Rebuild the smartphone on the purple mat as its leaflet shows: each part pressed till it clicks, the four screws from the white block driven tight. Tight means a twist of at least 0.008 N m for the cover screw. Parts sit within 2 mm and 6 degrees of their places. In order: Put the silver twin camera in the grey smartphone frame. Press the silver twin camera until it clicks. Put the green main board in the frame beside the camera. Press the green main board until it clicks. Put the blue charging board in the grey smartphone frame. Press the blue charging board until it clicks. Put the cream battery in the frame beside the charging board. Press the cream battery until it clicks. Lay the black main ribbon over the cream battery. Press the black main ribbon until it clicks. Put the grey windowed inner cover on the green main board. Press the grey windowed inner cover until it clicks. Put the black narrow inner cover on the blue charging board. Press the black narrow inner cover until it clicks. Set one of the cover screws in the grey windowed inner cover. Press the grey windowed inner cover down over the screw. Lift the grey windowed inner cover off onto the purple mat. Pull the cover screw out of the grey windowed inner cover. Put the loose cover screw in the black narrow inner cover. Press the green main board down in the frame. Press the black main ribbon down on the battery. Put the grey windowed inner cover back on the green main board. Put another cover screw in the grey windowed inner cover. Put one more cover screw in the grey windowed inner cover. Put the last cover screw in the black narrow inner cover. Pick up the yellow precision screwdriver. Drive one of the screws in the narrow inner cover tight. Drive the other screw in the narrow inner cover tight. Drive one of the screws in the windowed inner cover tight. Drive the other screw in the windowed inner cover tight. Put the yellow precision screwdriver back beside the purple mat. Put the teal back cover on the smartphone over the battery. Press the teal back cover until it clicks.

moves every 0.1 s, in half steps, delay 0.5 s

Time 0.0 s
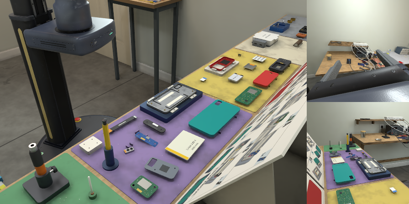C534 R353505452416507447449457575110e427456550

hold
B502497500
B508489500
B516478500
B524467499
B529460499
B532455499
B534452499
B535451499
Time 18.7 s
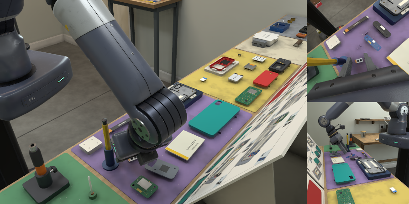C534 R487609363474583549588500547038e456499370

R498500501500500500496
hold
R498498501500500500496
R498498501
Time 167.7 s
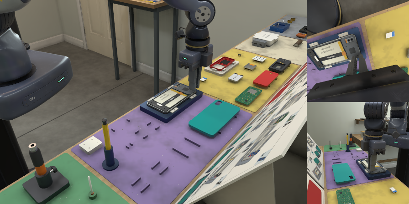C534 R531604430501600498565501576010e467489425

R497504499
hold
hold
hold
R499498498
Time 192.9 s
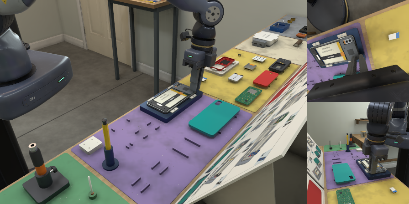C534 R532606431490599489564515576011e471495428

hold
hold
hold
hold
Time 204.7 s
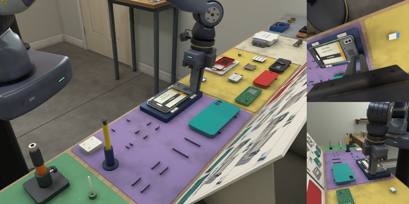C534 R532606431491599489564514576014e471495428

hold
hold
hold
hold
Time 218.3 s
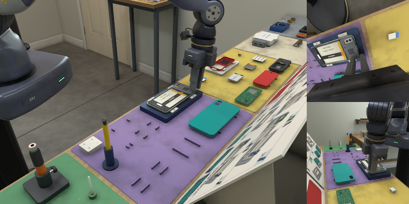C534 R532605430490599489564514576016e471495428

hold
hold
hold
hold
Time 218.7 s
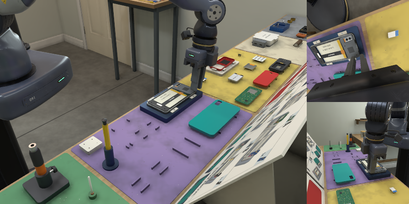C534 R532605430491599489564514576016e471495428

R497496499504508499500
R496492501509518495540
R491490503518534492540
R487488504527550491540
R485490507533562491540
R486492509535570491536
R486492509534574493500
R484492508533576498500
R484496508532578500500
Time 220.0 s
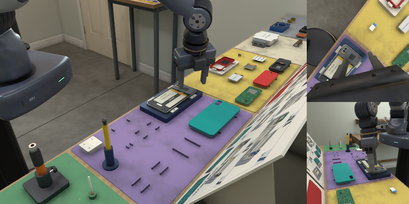C534 R529602432505597523598491520067e465486418

R494500502509526503500
R498500501504512501500
hold
hold
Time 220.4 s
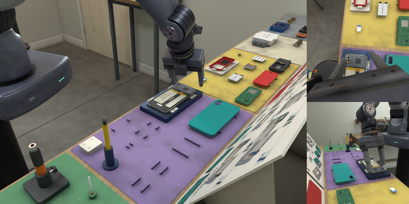C534 R526602434522590537592494461076e461482415

hold
hold
hold
hold
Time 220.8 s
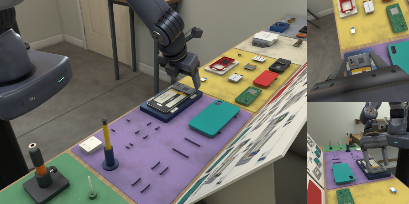C534 R525602435529588538579500439076e460481415

R497500499
R497504499
R497508499
R499508498
R500508500
R498506501
R497504499500498500500
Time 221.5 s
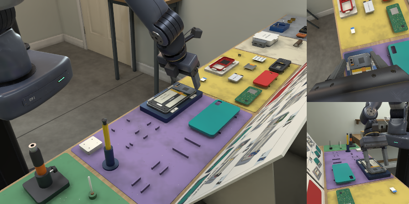C534 R525602435530588538580500439076e460481415

hold
hold
hold
R498498501500500500496
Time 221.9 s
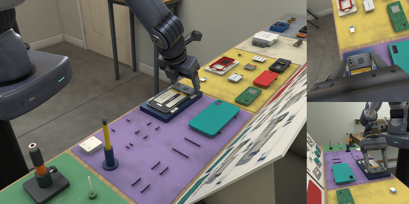C534 R525605435530588538580500439076e462482415

hold
R497498499500500500496
hold
R497500499500500500496
R497500499500500500505
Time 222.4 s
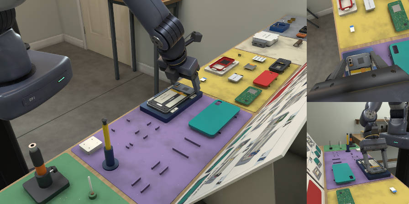C534 R525605435529588538580500440076e462483414

hold
hold
R497498499
R497496499
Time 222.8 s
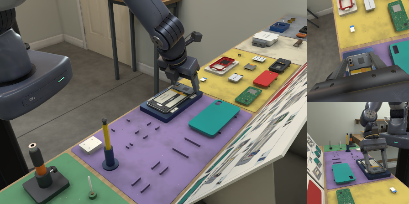C534 R525605435529588538580500440071e462483415

hold
hold
hold
hold
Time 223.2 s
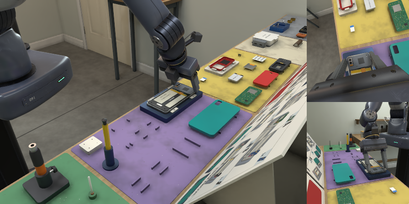C534 R525605435529588538580500440071e462483415

R499496498
hold
hold
hold
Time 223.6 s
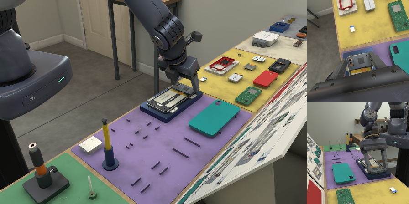C534 R525605435529588538580500440071e462482415

R498498501
R498496501
hold
R497498499
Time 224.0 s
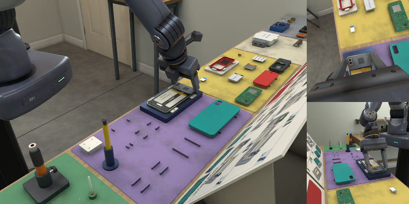C534 R525605435529588538580500440071e462482415

hold
hold
hold
hold
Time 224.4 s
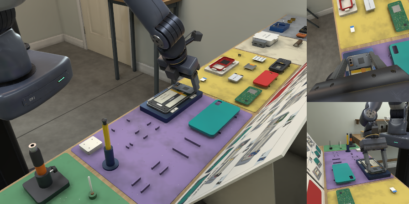C534 R525604435529588538580500440071e462482415

R497496499
hold
hold
hold
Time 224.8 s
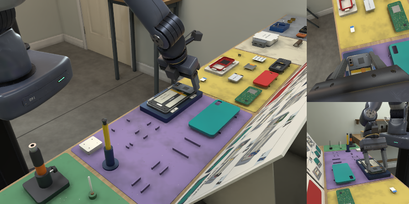C534 R525604435529588538580500440071e462482415

hold
hold
hold
hold
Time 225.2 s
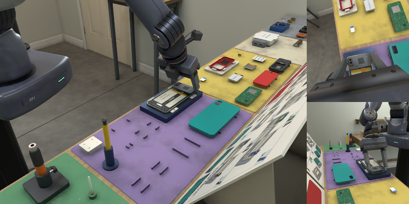C534 R525604435529588538580500440071e462482415

hold
hold
hold
hold
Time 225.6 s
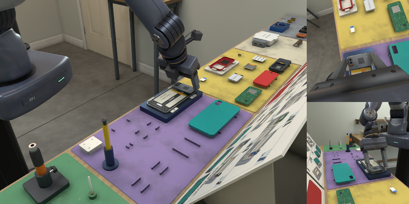C534 R525604435529588538580500440071e462482415

hold
hold
hold
hold
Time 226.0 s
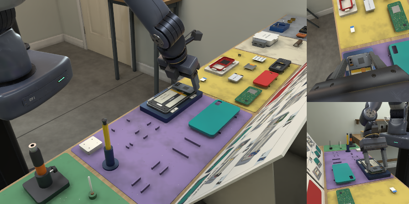C534 R525604435529588538580500440071e462482415

hold
hold
hold
hold
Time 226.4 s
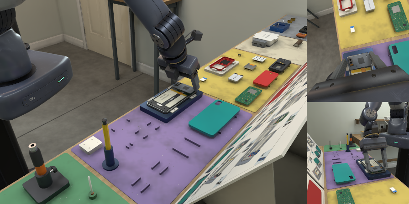C534 R525604435529588538580500440071e462482415

hold
hold
hold
hold
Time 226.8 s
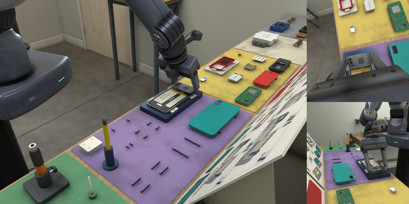C534 R525604435529588538580500440071e462482415

hold
hold
hold
hold
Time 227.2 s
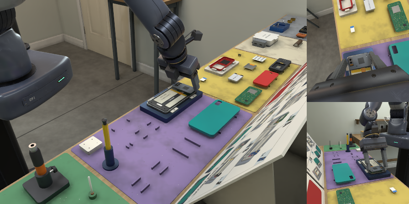C534 R525604435529588538580500440071e462482415

hold
hold
hold
hold
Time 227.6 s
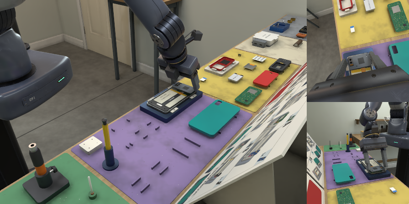C534 R525604435529588538580500440071e462482415

hold
hold
hold
hold
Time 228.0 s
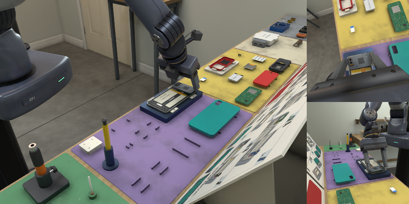C534 R525604435529588538580500440071e462482415

hold
hold
hold
hold
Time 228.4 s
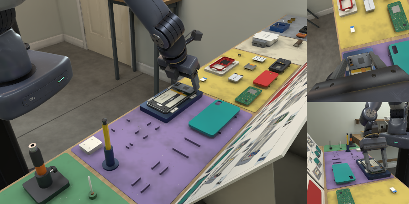C534 R525604435529588538580500440071e462482415

hold
hold
hold
hold
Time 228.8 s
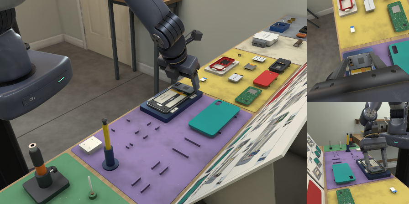C534 R525604435529588538580500440071e462482415

hold
hold
hold
hold
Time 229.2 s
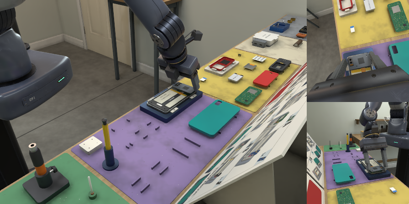C534 R525604435529588538580500440071e462482415

hold
hold
hold
hold
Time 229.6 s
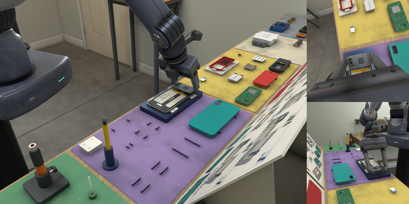C534 R525604435529588538580500440071e462482415

R498496501
R498492501
R497488499
R497486499
